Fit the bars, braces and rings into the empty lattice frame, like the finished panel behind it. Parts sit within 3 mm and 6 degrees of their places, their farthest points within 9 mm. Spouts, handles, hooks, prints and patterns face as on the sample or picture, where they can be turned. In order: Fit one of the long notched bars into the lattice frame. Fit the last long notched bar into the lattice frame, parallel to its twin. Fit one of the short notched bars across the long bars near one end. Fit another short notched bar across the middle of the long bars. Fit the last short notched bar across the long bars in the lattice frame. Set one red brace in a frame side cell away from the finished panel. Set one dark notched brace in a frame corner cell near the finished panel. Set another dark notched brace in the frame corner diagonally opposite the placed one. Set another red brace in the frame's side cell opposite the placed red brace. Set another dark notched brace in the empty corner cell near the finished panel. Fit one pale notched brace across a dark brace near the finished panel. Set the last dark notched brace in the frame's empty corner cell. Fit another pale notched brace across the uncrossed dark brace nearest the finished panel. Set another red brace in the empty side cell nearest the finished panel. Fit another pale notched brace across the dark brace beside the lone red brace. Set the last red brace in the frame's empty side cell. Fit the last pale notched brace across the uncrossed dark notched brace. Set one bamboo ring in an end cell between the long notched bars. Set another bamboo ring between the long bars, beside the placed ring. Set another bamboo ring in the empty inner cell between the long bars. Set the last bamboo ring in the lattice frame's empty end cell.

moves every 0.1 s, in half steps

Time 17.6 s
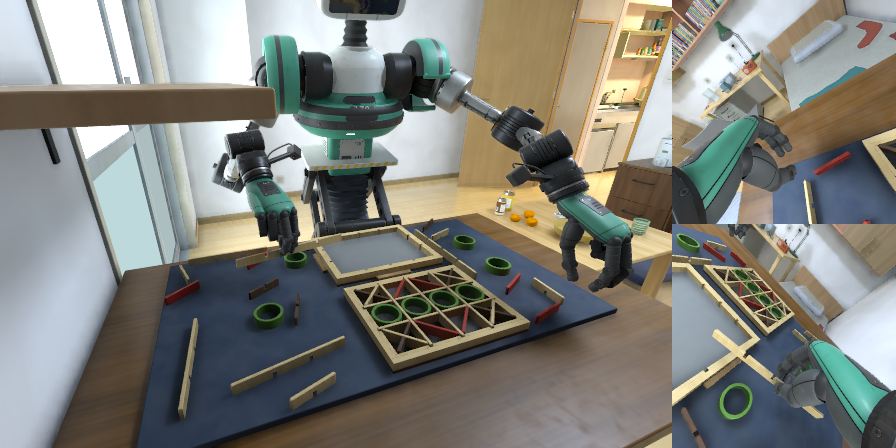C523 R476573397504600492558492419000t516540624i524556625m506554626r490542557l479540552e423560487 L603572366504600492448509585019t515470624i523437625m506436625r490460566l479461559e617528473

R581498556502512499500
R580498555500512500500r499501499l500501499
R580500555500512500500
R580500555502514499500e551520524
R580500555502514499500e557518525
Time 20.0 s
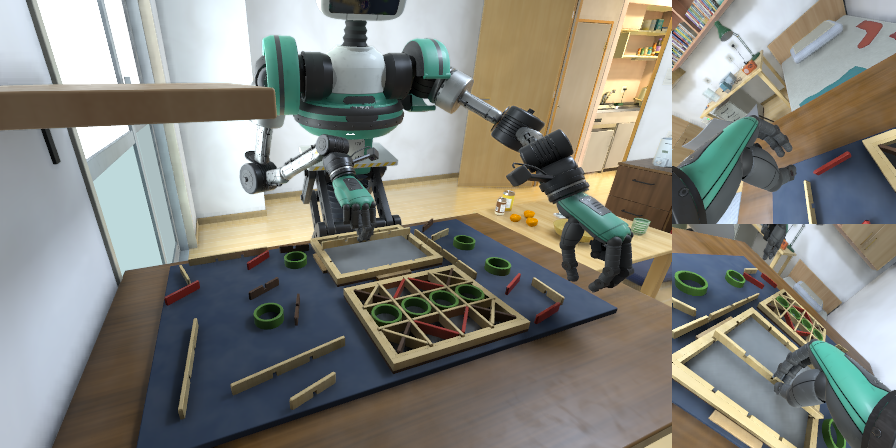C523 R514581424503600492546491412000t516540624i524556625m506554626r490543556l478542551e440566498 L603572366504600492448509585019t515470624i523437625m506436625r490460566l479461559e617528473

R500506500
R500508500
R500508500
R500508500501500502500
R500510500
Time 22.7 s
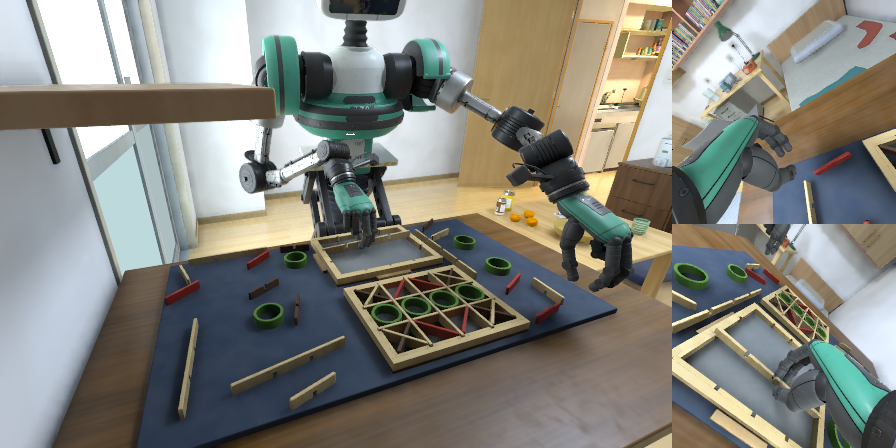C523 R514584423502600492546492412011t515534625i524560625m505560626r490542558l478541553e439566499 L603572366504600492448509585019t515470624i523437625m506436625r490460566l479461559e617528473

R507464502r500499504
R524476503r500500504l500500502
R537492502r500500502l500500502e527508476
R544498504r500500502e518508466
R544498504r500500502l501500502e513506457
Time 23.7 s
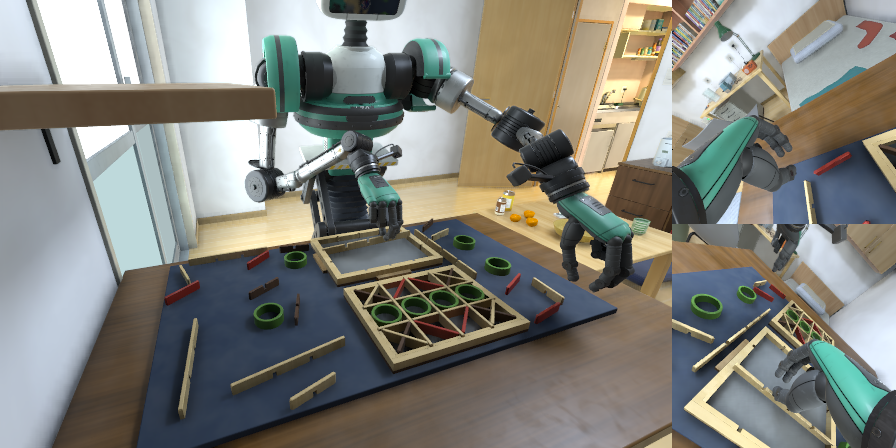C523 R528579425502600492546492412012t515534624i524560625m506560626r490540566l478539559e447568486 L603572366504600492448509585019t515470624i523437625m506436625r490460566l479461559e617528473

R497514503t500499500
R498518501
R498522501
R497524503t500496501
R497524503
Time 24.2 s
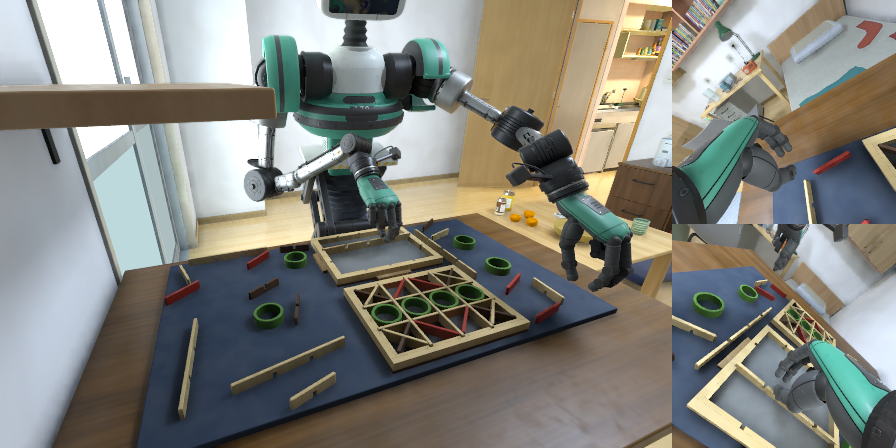C523 R528581425503600492546492412009t515536623i524560625m506560626r490540566l478539559e446568487 L603572367504600492448509585019t515470624i523437625m506436625r490460566l479461559e617528473

Rt499494501
Rt499493502
hold
Rt499492503
R497510500t500491503
R497496500t500490503
R500482500498496501500t499488502i500501500m500501499
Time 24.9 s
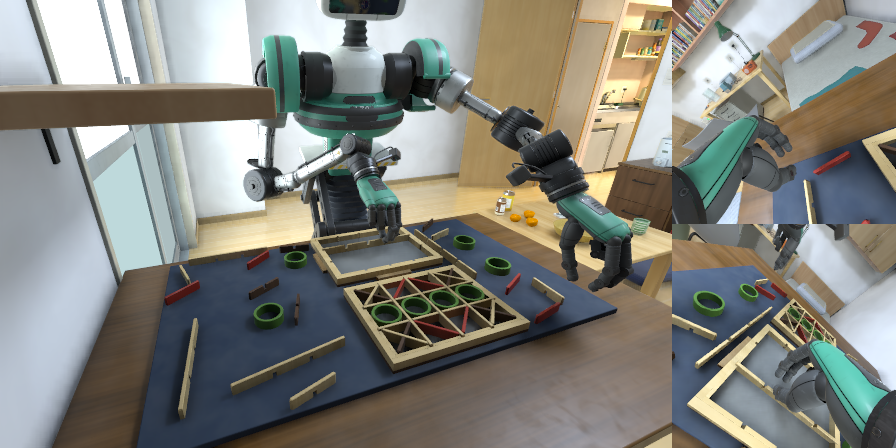C523 R528581425502600492546492412010t516536624i524560625m506560626r490540566l478539559e446568487 L603572367504600492448509585019t515470624i523437625m506436625r490460566l479461559e617528473

R506468498498490501500t499495500
R513468497500482500500t500503499
R523480493500470500500
R529490490499464498500t500504499
R530498489500462500500
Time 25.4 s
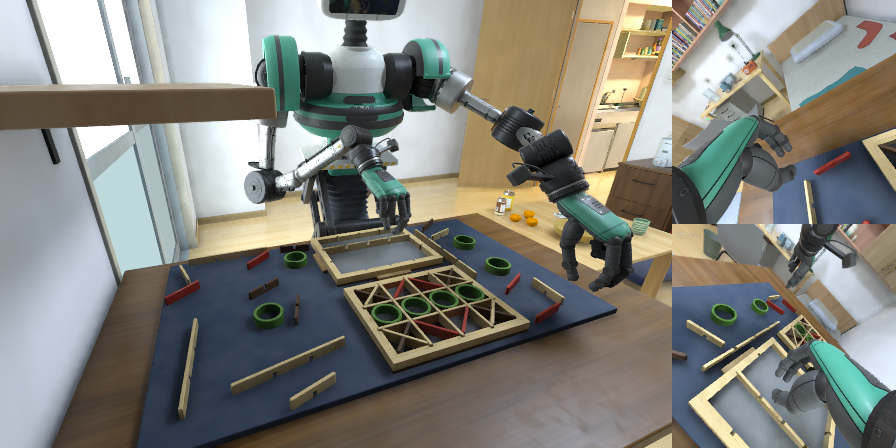C523 R532576424503600492561492421016t515530625i524561625m506561625r490540566l478539559e448568480 L603572366504600492448509585019t515470624i523437625m506436625r490460566l479461559e617528473

R530500489502460499500
R530500489502460499500t500501500
R530498489500462497500
R530498489499462498500
R530500489500460500500
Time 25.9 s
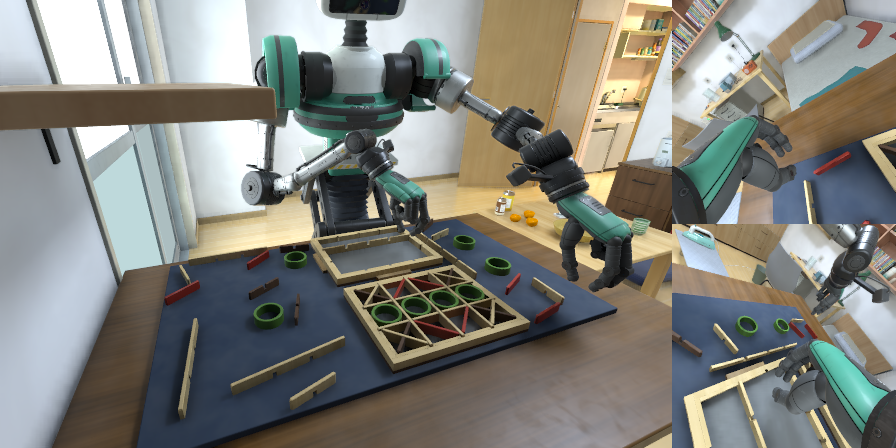C523 R541576421506600494586492450014t515532624i524561625m506561625r490540566l478539559e449566468 L603572366504600492448509585019t515470624i523437625m506436625r490460566l479461559e617528473

R530500489502460499500
R530498489502462499500
R530498489502462499500
R530500492500462500500
R530500492499462498500
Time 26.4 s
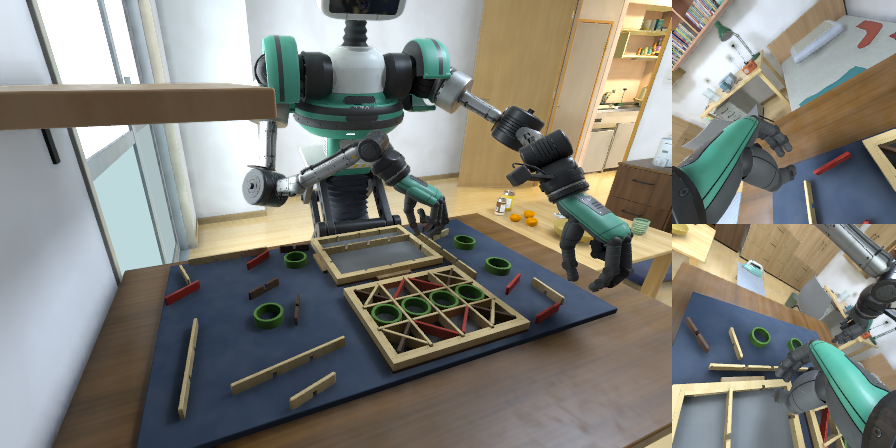C523 R548576418507600497598493481014t515532624i524561625m506561625r490540566l478539559e454562457 L603572366504600492448509585019t515470624i523437625m506436625r490460566l479461559e617528473

R532500491502460499500e516472446
R530498489502460499500e515466439
R529500488500462500500e515460439
R532504491502462499500e517456440
R529508490502464499500e517456447
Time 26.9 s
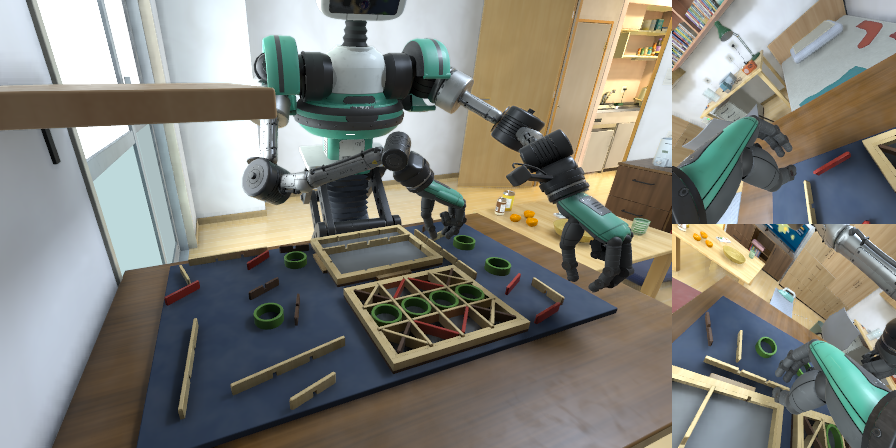C523 R558576415507600501598493520014t515532624i524561625m506561625r490540566l478539559e459553441 L603572366504600492448509585019t515470624i523437625m506436625r490460566l479461559e617528473

R520516493500474500500
R513516497500484500500
R504510499
hold
R500500500499500498500
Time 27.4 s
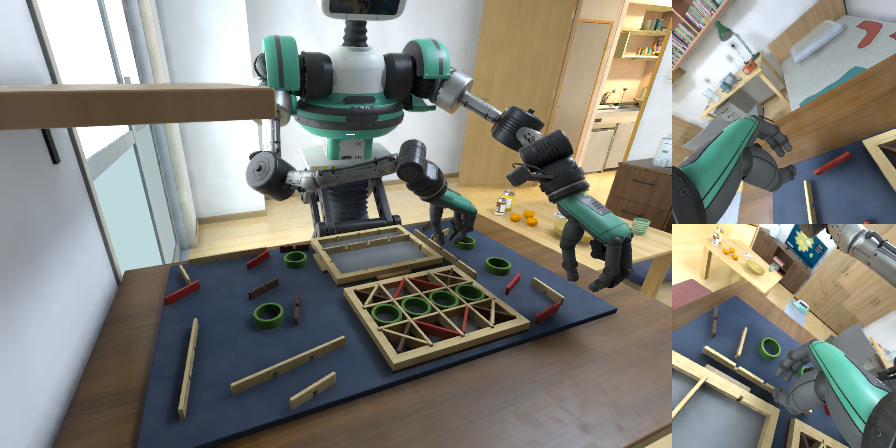C523 R561579414507600502594493534014t515532624i524561625m506561625r490540566l478539559e462549437 L603572366504600492448509585019t515470624i523437625m506436625r490460566l479461559e617528473

hold
hold
R503504500
R504512502
R504520502
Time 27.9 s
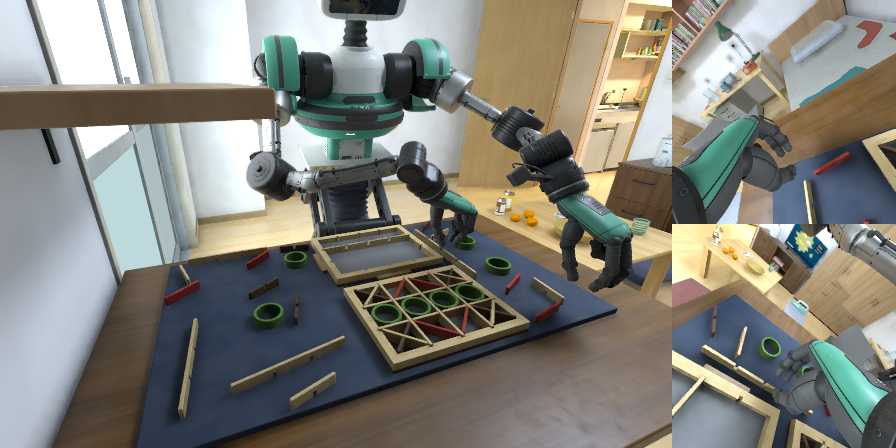C523 R561580414507600502594493534014t515532624i524561625m506561625r490540566l478539559e463549438 L603572366504600492448509585019t515470624i523437625m506436625r490460566l479461559e617528473

R501524502
R500522500
R499520498t500502500i500498500m500498500
R497516500t500505500i500496500m500496500
R497510500
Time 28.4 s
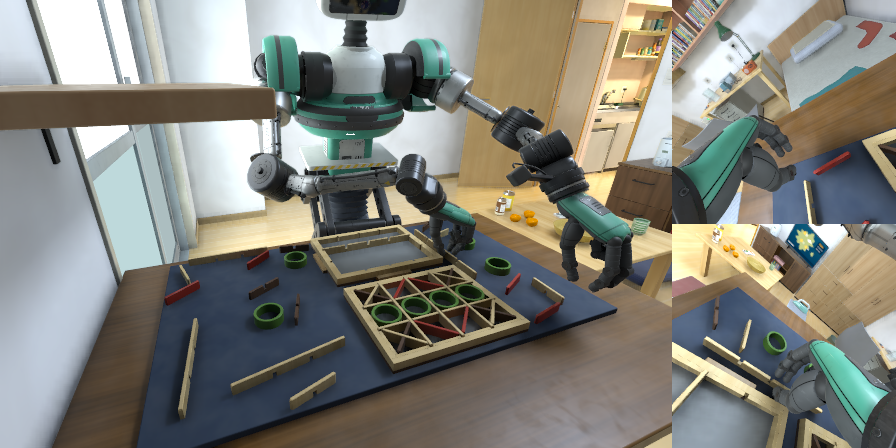C523 R561586414507600502594493534011t515534624i524560625m506560625r490540566l478539559e463551439 L603572366504600492448509585019t515470624i523437625m506436625r490460566l479461559e617528473

R497504500t500505500i500496500m500496500
Rt500504500i500496500m500496500
Rt500504500i500496500m500496500
Rt500499500i500495500m500498500
Rt501505498i499498499m500499499
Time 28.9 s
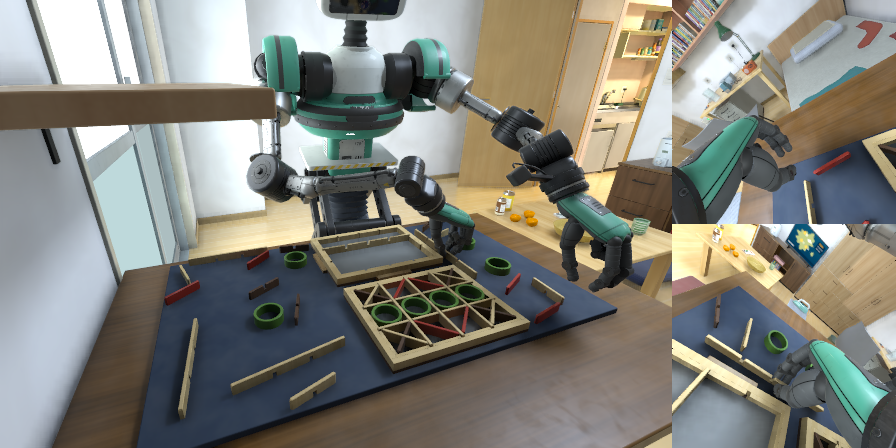C523 R561586414507600502594493534003t515537625i524555626m506555625r490540566l478539559e462551439 L603572366504600492448509585019t515470624i523437625m506436625r490460566l479461559e617528473

Rt501513495i499496497m500496497r500500497l501501498
R500498500t502521492i498493497m500493496
R500490500t502520492i498492497m500492496r500500497l501501497
R500480500t502518493i498491497r500500497
R500468500r500500497l501500498
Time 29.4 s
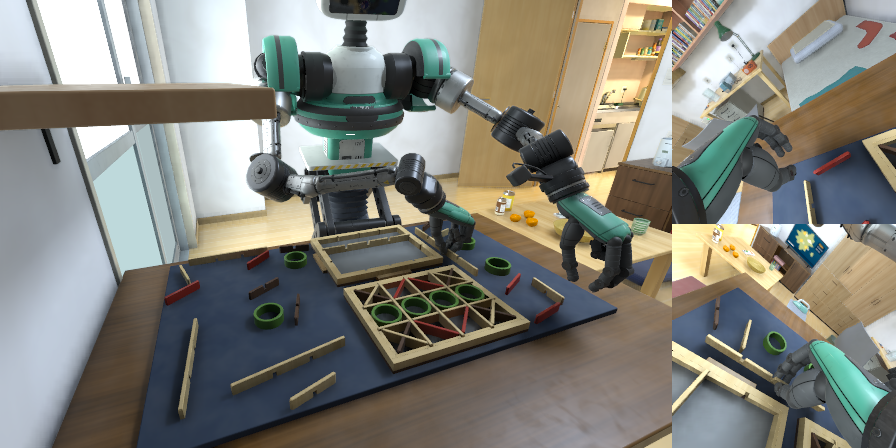C523 R561585414507600502594493534000t515540624i523555625m507555625r490540563l479540556e462551439 L603572366504600492448509585019t515470624i523437625m506436625r490460566l479461559e617528473

R497462500i498491496r500500497l500500498
R492460499500506500500r500500497l500500498
R486464499500516500500
R475472498500526500500r500501497l500501498
R466480498500534500500
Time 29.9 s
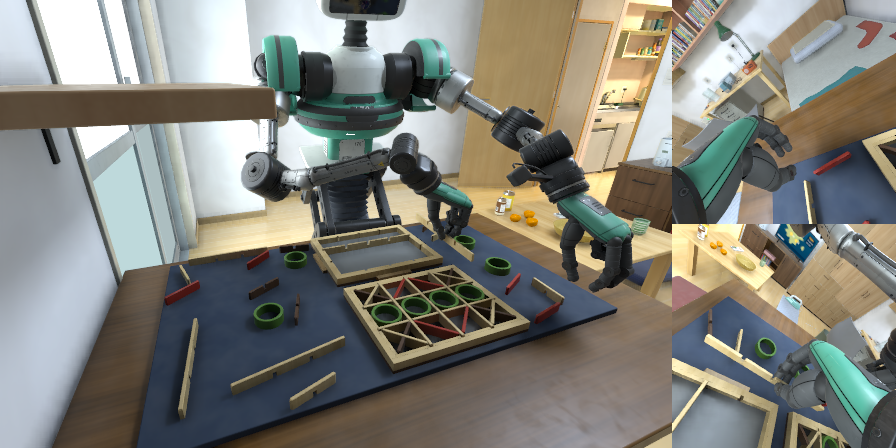C523 R559576414508600501596492526000t515540624i523555625m507555625r490540559l479540554e458550438 L603572366504600492448509585019t515470624i523437625m506436625r490460566l479461559e617528473

R463490498500538500500
R465498496500538500500r500501499l500501498
R466500498501538502500
R466498498501538502500
R463500498500538500500r500501499
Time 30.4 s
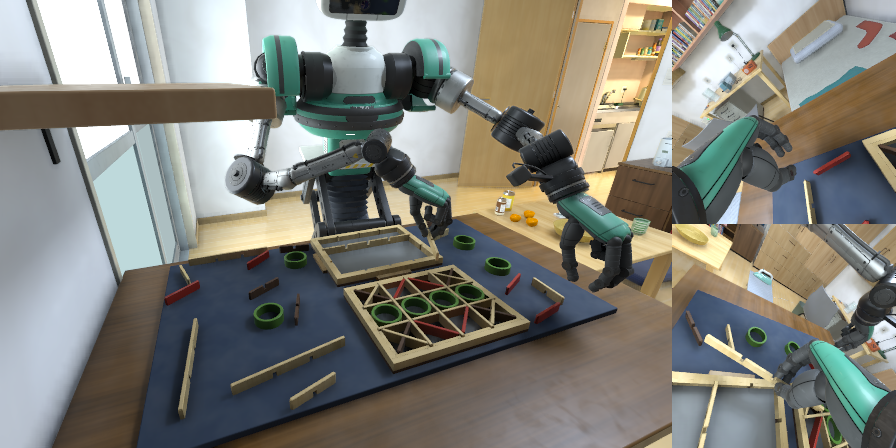C523 R549574413507600498599492488000t515540624i523555625m507555625r490541557l478542551e447554444 L603572366504600492448509585019t515470624i523437625m506436625r490460566l479461559e617528473

R463500498500538500500
R463500498500538500500
R465500496500538500500
R465500496500538500500
R465498496500538500500
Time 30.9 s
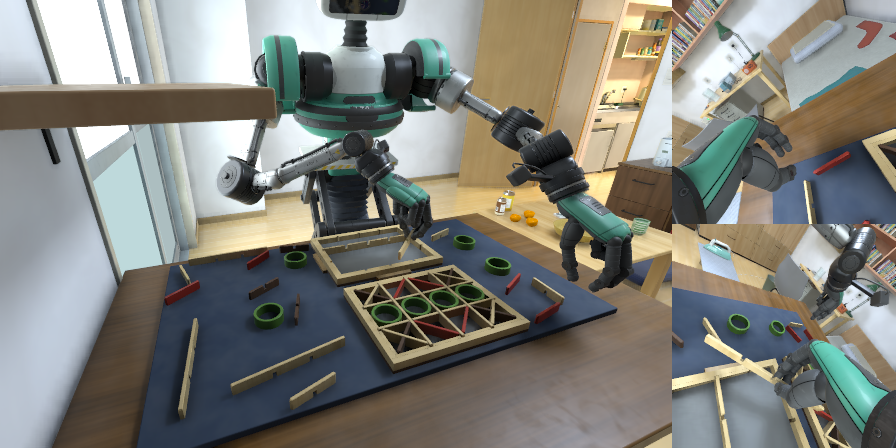C523 R539574412507600496589492454000t515540624i523555625m507555625r490542556l478542551e439557452 L603572366504600492448509585019t515470624i523437625m506436625r490460566l479461559e617528473

R465500499500538500500
R465500499500538503500
R465500496500538503500
R465500496500538500500
R465500496500538500500
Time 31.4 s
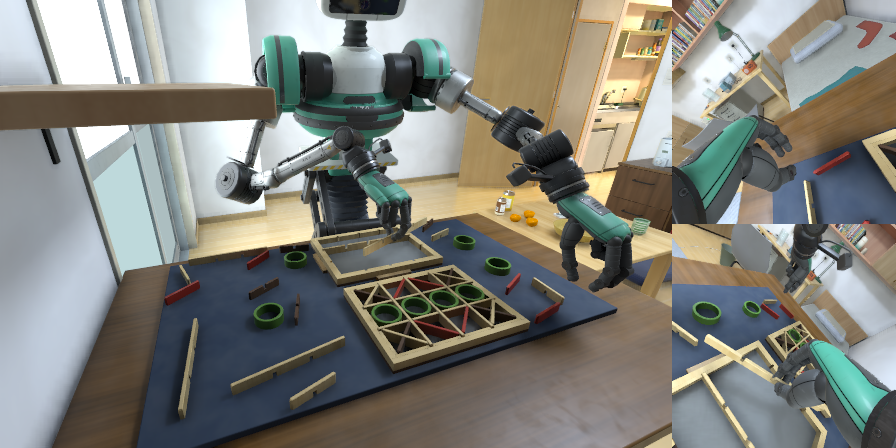C523 R529574411506600493567491426000t515540624i523555625m507555625r490542556l478542551e436560459 L603572366504600492448509585019t515470624i523437625m506436625r490460566l479461559e617528473

R465500496500538500500
R466508498500538503500
R466516498500536503500
R473520500500530500500
R482520500500520500500
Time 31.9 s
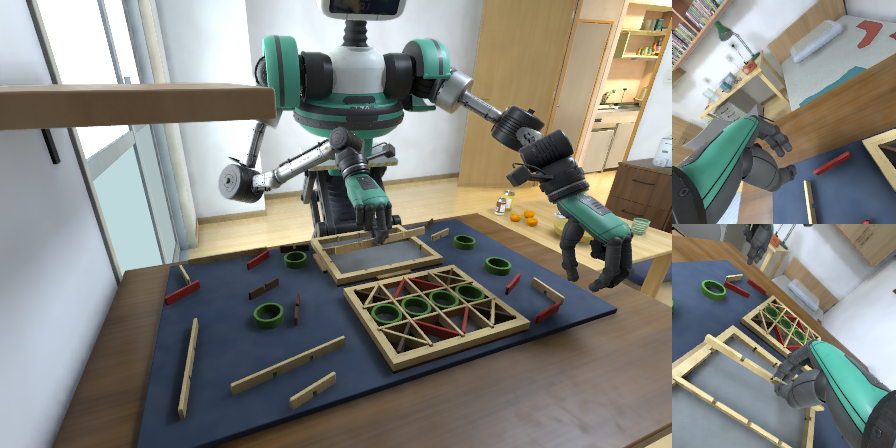C523 R520577410503600492539491409000t515540624i523555625m507555625r490542556l478542551e435562466 L603572366504600492448509585019t515470624i523437625m506436625r490460566l479461559e617528473

R490512501500510500500
R497504500
hold
hold
R500508500503500503500
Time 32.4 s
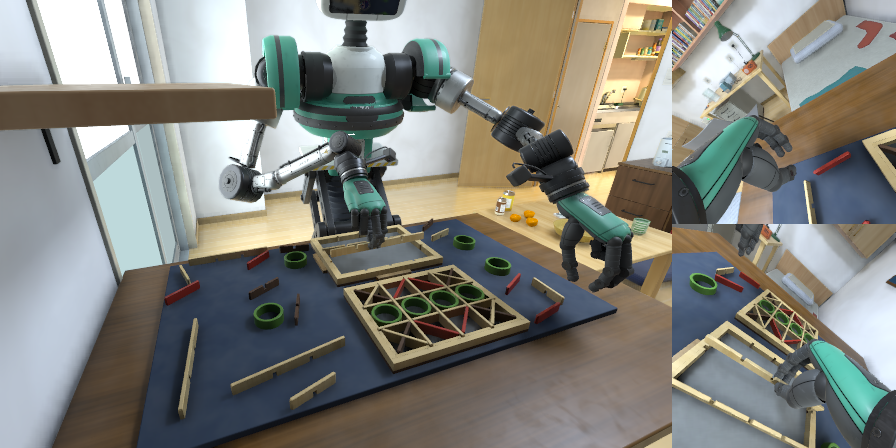C523 R519578410503600492535491407000t515540624i523555625m507555625r490542556l478542551e435563468 L603572366504600492448509585019t515470624i523437625m506436625r490460566l479461559e617528473

R500516500505502506500
R502516499
R502510499
R500508500
R498510501
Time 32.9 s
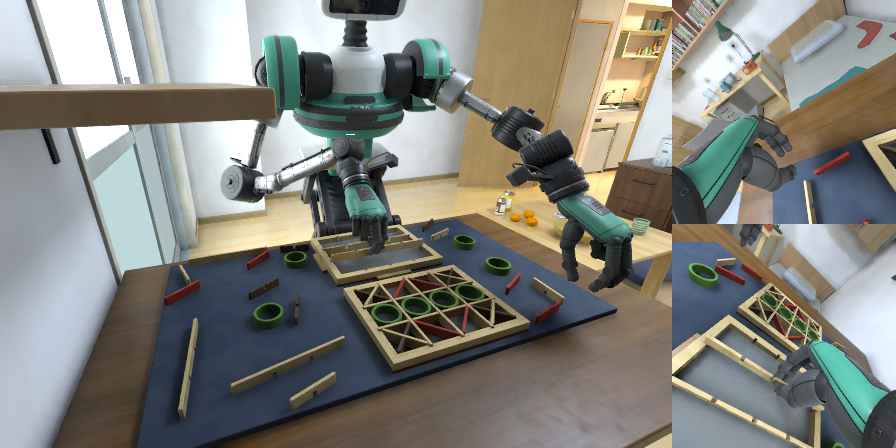C523 R519582410500600494535494406000t515540624i523555625m507555624r490542556l478542551e436563468 L603572366504600492448509585019t515470624i523437625m506436625r490460566l479461559e617528473

R498510501
R500512500
R500512500
hold
hold
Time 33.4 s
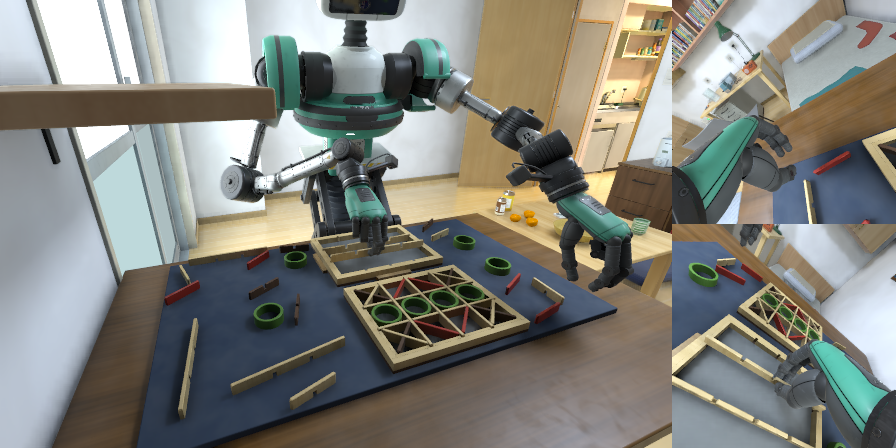C523 R519582410500600493535494406000t515540624i523554625m507555624r490542556l478542551e436563468 L603572367504600492448509585019t515470624i523437625m506436625r490460566l479461559e617528473

R500502500t503517493i499492497m499491496r499501499
R499498498
R499498498
R498498501500502500500
hold
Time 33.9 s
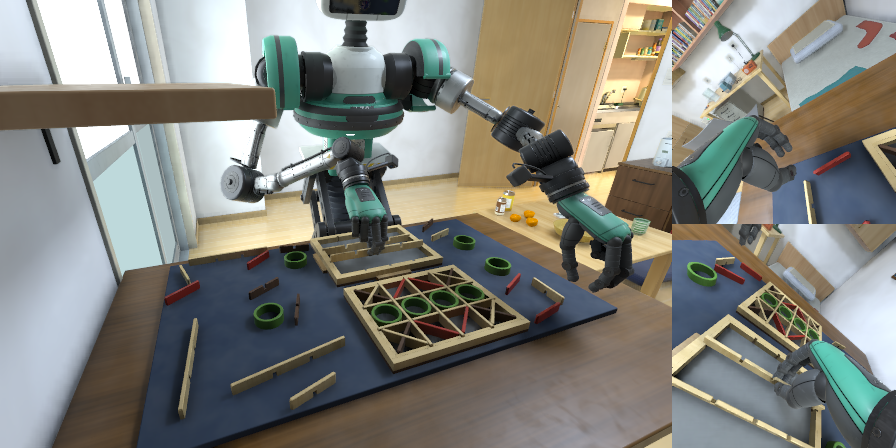C523 R519582410500600494534494406000t515540624i524555625m507555625r489543556l478542551e436563468 L603572366504600492448509585019t515470624i523437625m506436625r490460566l479461559e617528473

hold
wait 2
R498500501
R498500501500502500500
hold
hold
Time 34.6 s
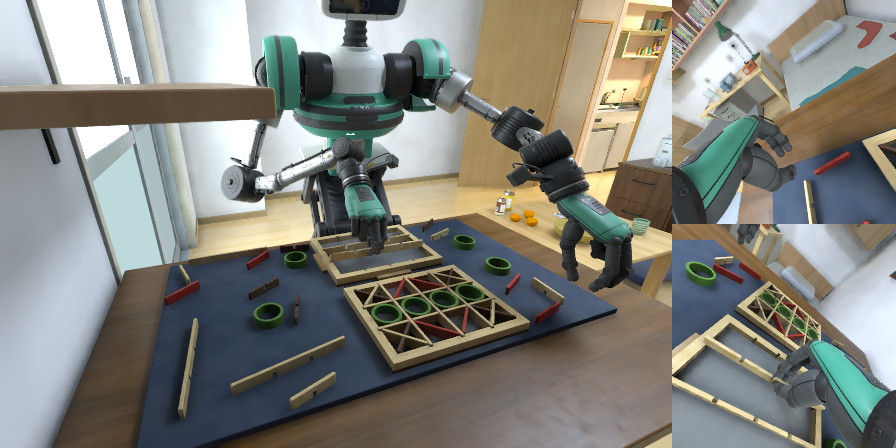C523 R519582410500600494533494406000t515540624i524555625m507555625r489543556l478542551e436563468 L603572366504600492448509585019t515470624i523437625m506436625r490460566l479461559e617528473

R498506501502500499500t503521491i498491496m498489494
R498512501t504529486i497487494m498485492
R498516501t505530485i497486494
R498520501
R500526503
